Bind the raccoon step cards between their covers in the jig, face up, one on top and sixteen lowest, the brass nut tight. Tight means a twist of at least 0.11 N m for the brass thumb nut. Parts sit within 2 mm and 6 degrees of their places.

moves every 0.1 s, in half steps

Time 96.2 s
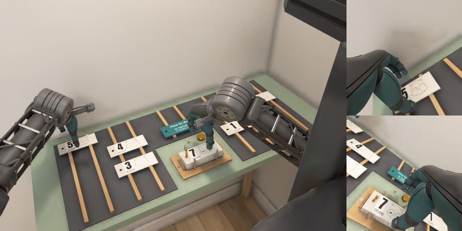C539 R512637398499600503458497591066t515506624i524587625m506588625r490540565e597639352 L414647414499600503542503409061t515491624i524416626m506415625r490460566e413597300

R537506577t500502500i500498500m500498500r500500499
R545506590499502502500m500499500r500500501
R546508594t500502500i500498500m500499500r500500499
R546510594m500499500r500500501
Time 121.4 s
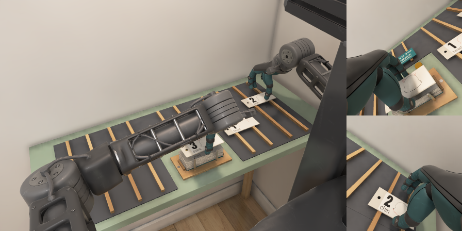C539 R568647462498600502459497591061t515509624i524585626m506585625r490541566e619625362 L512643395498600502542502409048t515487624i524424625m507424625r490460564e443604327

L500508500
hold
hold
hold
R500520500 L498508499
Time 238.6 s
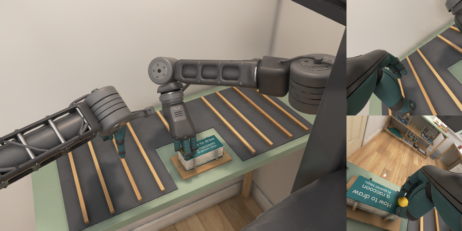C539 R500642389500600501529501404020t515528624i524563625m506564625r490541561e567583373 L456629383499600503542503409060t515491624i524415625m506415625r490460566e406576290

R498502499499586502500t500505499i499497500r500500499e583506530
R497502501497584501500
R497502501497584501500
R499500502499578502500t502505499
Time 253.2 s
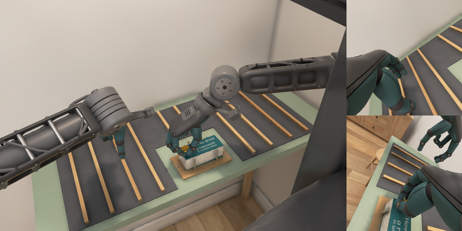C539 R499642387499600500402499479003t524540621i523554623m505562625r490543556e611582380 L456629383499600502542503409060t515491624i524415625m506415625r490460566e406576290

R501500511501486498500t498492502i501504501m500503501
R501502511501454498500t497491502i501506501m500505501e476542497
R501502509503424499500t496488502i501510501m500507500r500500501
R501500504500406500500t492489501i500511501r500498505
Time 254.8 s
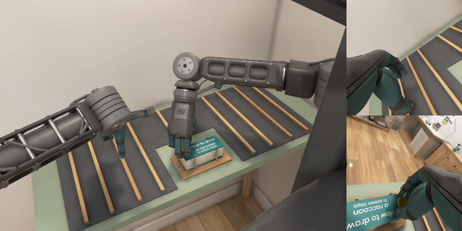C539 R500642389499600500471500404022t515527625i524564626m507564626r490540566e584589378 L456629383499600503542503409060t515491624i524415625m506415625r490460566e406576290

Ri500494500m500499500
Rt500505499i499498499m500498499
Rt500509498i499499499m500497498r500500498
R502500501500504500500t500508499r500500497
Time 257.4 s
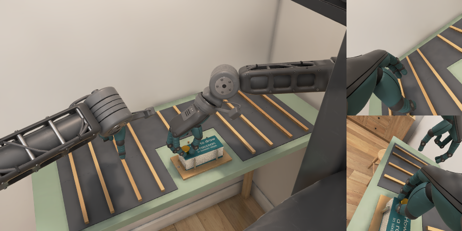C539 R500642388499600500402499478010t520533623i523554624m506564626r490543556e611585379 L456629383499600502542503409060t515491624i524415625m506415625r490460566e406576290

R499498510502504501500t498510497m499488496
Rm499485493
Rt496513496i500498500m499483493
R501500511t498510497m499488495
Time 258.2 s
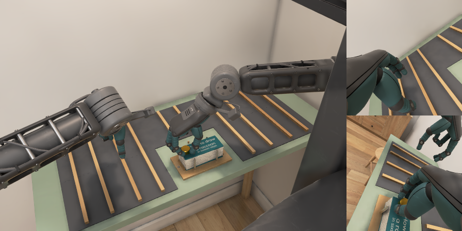C539 R500642388499600501402499481018t520530624i524559624m506567626r490543556e611585379 L456629383499600503542503409060t515491624i524415625m506415625r490460566e406576290

Rt497481500i500520501m500518499r500498504
R501496503t496474499i500527500m500519499r500497506
R500482500500498500500t496483500i500524500m500513499r500497507
R501464503500494500500t498494500i500510500r500499506
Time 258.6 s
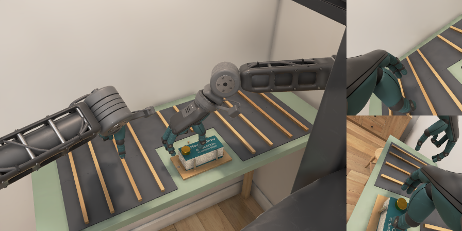C539 R500640389499600500402499480063t516507624i524587625m507585625r490540563e611585380 L456629383499600503542503409060t515491624i524415625m506415625r490460566e406576290

R507444513500490500500i500500501e501476503
R516432528500484500500e506474502
R528438551499480502500t500501500e504484501
R536454566499478502500e504496499
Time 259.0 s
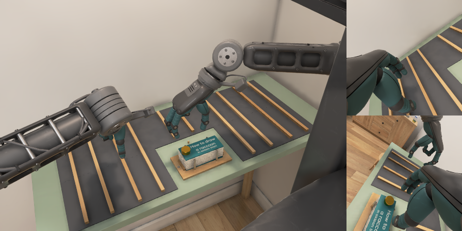C539 R504628396498600500405498469061t516509624i524585626m507585625r490540565e612581380 L456629383499600503542503409060t515491624i524415625m506415625r490460566e406576290

R533470561497484501500e500498500
R522482543498490499500
R510492520
R503498505500498500500
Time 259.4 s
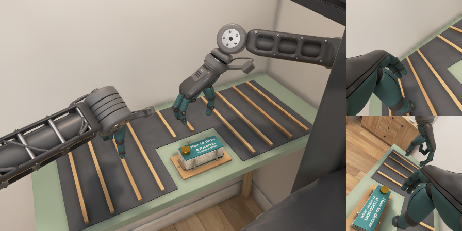C539 R508624404498600499407498463061t516509624i524585626m507585625r490540565e612580380 L456629383499600503542503409060t515491624i524415625m506415625r490460566e406576290

hold
hold
R495504494500508500500t499508500i500494500m500493500
R492508487500518500500t499512500i500489500m500488500
R489512482501536498500t500511500i500488500m500488500
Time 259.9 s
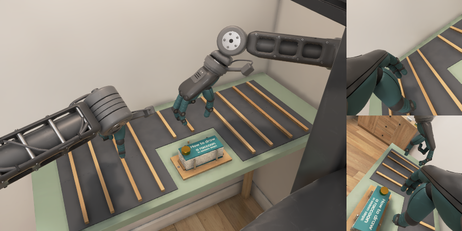C539 R507625402498600499405497468049t515515624i524579626m507579625r490540565e613580380 L456629383499600503542503409060t515491624i524415625m506415625r490460566e406576290

R490514480501550498500t501509499i500496499m500496499
R488514479500560500500t500501500i500497500m500497500
R488514479500564500500t500505499i500495499m500496499e515468498
R486512477500566500500t501517496i499488498m499489497r500500498
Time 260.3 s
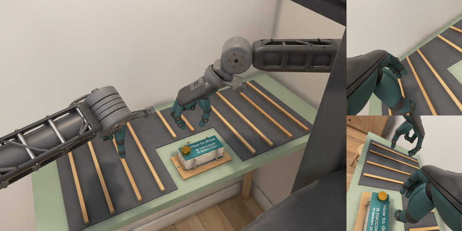C539 R505628398499600500400499507035t515522624i524572625m507572625r490540566e617576379 L456629383499600503542503409060t515491624i524415625m506415625r490460566e406576290

R486512477500566500500t500504500i500498500m500498500r500500501
R486514477500568500500t500495501i500504501m500503501r500500501
R486516479498568499500
R487518481498568499500
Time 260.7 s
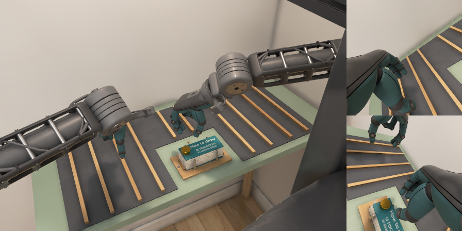C539 R502631394499600501414499551031t515524624i523571625m506571625r490540566e614573380 L456629383499600503542503409060t515491624i524415625m506415625r490460566e406576290

R489520482500568500500
R489520482500566500500
R490522486500562500500e446508504
R492528491500548500500e453510502
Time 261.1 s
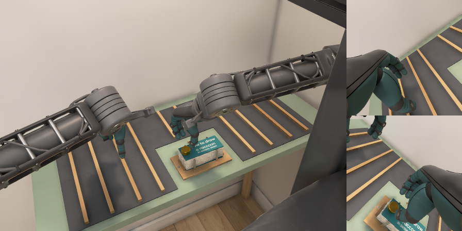C539 R500635391499600500446499584034t515522624i523572625m506572625r490540566e605575381 L456629383499600503542503409060t515491624i524415625m506415625r490460566e406576290

R497534495501532498500e468516501
R501534496501516498500e479516500
R501528498
R500514500
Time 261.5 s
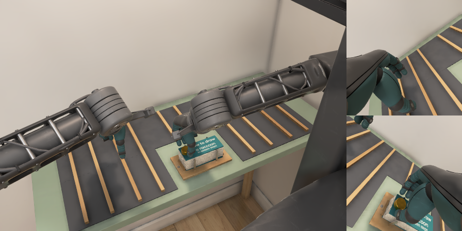C539 R500641390500600501459499591034t515522624i523572625m506572625r490540566e600578381 L456629383499600502542503409060t515491624i524415625m506415625r490460566e406576290

hold
hold
hold
Rt500504500i500495500m500496500
hold
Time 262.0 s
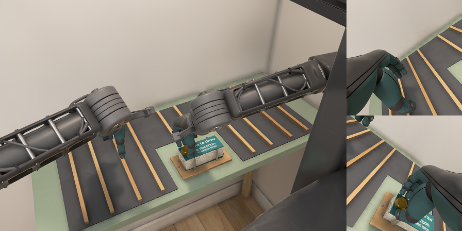C539 R500642390500600501459499591033t515523624i523571626m506571625r490540566e600578381 L456629383499600503542503409060t515491624i524415625m506415625r490460566e406576290

Ri500495500m500496500
Rt500503500i500495500m500496500
Ri500495500m500496500
Rt500498500i500494500m500496500
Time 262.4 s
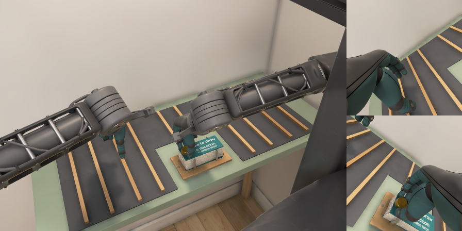C539 R500642390500600501459499591023t515526624i523564626m506565625r490540566e600578381 L456629383499600503542503409060t515491624i524415625m506415625r490460566e406576290

Ri500494500m500496500
Ri500499499m500496500
Ri500501499m500496500
Rm500495500
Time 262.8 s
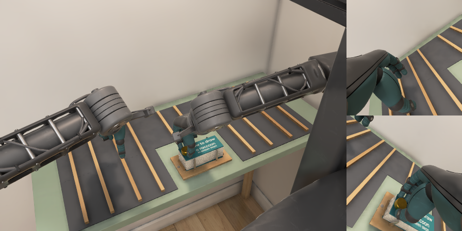C539 R500642390500600501459499591023t515524624i524563625m506560626r490540566e600578381 L456629383499600503542503409060t515491624i524415625m506415625r490460566e406576290

Rt500502500i500499500m500499500
Rt500506499i500496499m500498498r500500498
Rt500505500i500497500m500499499r500500497
Rm500498499
Rt500505499i499497499r500500497
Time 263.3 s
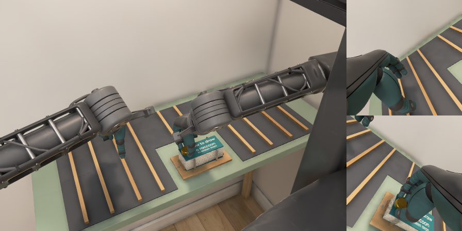C539 R500642390500600501459499591021t515525624i524561625m506561625r490540563e600578381 L456629383499600503542503409060t515491624i524415625m506415625r490460566e406576290

Rt500506499m500497499r500500497
hold
Rt501507498i499495499m500495498r500500497
Rt501507499r500501498
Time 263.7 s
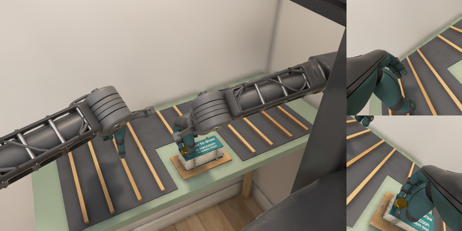C539 R500642390500600501459499591020t515525624i524561625m507560625r490540560e600578381 L456629383499600503542503409060t515491624i524415625m506415625r490460566e406576290

hold
R498500499
Rm499496499r500501499
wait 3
R498502499
hold
hold
Rt501510498r500501499
Rt501511498i500495499
R499500497t502511497m500496498r500501498
hold
Ri499495498
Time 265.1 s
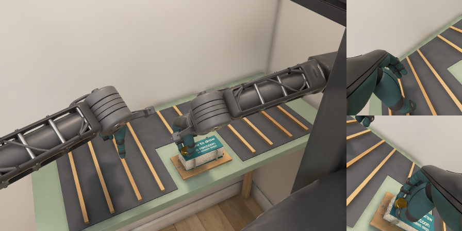C539 R499642390500600501459499591019t515526624i524560626m506560625r490543556e599578381 L456629383499600503542503409060t515491624i524415625m506415625r490460566e406576290

hold
hold
hold
R498500499
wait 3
R496500499
hold
hold
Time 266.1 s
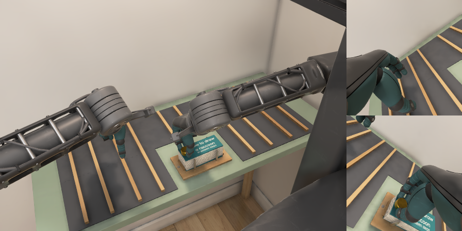C539 R499642390500600501459499591019t515526624i524560625m506560625r490543556e599578381 L456629383499600503542503409060t515491624i524415625m506415625r490460566e406576290

hold
Rt501505499i499497499m500498499
Rt499500500i500499500m500499500
Rt500498500i500502500m500502500
Rt500496500i500505500m500504500
Rt501490500i500515500m500515500r500499502
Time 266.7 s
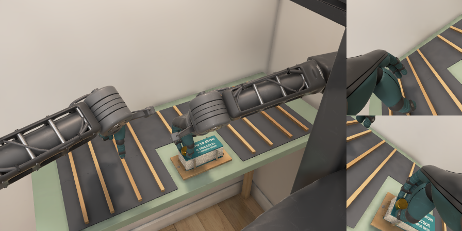C539 R499642390500600501459499591026t514522624i524563625m506563625r490543556e599578381 L456629383499600503542503409060t515491624i524415625m506415625r490460566e406576290

Rt501484500i500520500m500521499r500498506
Rt501490500m500518500r500497507
Rt500496500m500509500r500498506
Rt500501500r500499504
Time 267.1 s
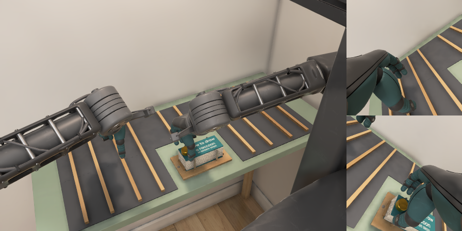C539 R499642390500600501459499591056t515511624i524582625m506583625r490540563e599578381 L456629383499600503542503409060t515491624i524415625m506415625r490460566e406576290

Rr500500503
hold
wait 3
R500490500
R500470500
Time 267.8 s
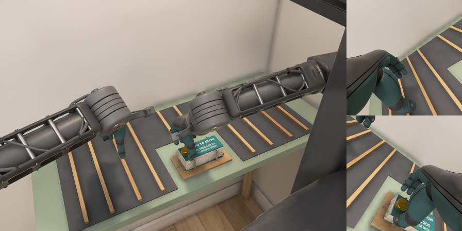C539 R499641390500600501459499591056t515511624i524582625m506583625r490540566e599578381 L456629383499600503542503409060t515491624i524415625m506415625r490460566e406576290

R512446510
R531430527501500503500
R547436538e558464497
R549460538502502501500
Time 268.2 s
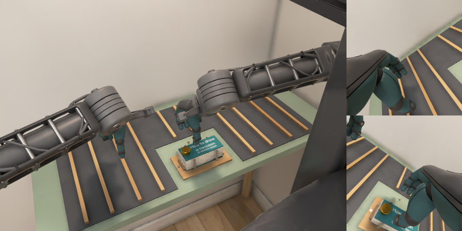C539 R503631393498600501459498591056t515511624i524582625m506583625r490540566e606573381 L456629383499600503542503409060t515491624i524415625m506415625r490460566e406576290

R535482528
R517496514
hold
R500500500
hold
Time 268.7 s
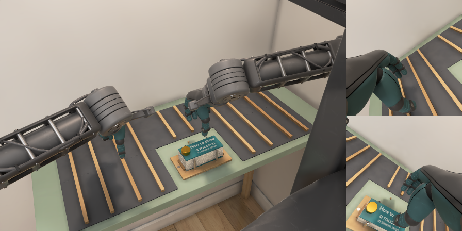C539 R509627398499600502460498592056t515511624i524582625m506583625r490540566e611571380 L456629383499600503542503409060t515491624i524415625m506415625r490460566e406576290

R495504496t500510500i500495500m500489500
R483510486
R469524473498498499500t500505500i500495500m500495500
R456540461t500503500i500495500m500497500
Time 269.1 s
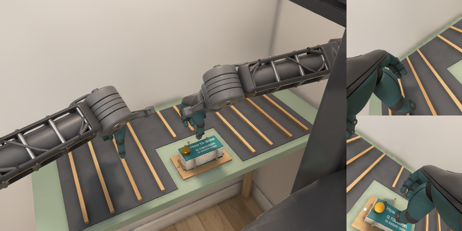C539 R505630394499600501459498591040t515519624i524577625m506574625r490540566e608572381 L456629383499600503542503409060t515491624i524415625m506415625r490460566e406576290

R458552462496498499500t500502500i500495500
R472554475t500501500i500499500m500499500e462520501
R488546490t501506499i500498500m500496499r500500499
R498534499t500502500m500499500r500500501
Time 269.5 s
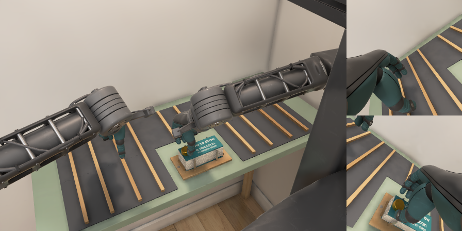C539 R500639390499600500459500591036t515522624i524574625m506572625r490540566e600577381 L456629383499600503542503409060t515491624i524415625m506415625r490460566e406576290

R501522498t500506499i499496499m500497499r500500499
Rt500498500i500499500m501502500r500500501
hold
hold
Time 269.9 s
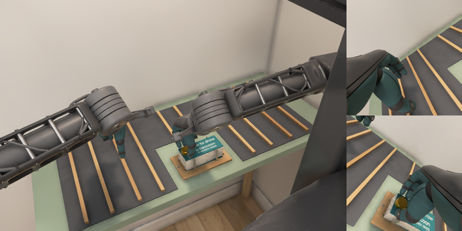C539 R500642390499600500459500591034t515523624i524572625m507572625r490540566e600578381 L456629383499600503542503409060t515491624i524415625m506415625r490460566e406576290

hold
Rt500504500i500496500m500496500
hold
Ri500495500m500496500
Rt500503500i500495500m500496500
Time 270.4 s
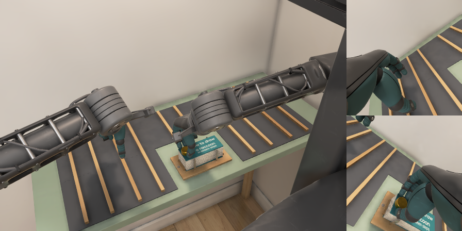C539 R500642390499600500459500591027t515526624i524568625m507568625r490540566e600578381 L456629383499600503542503409060t515491624i524415625m506415625r490460566e406576290

Rt500498500i500495500m500496500
Ri500495500m500496500
Ri500495500m500496500
Ri500499500m500496500
